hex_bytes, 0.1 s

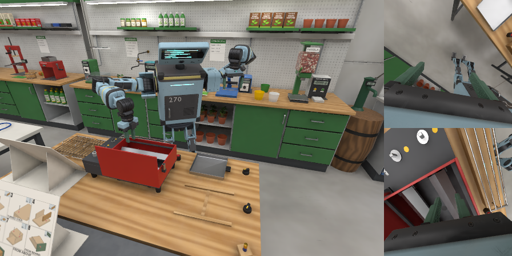R -354 577 973, 0 100 0, 50 0 86, 34. L 277 357 1300, 0 100 0, -97 0 -24, 110. Base. Camera 1615, 0 46 89, 100 0 0

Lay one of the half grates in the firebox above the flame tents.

94C7AA7FA7FF8008DFB1B800800800800800800000800800800
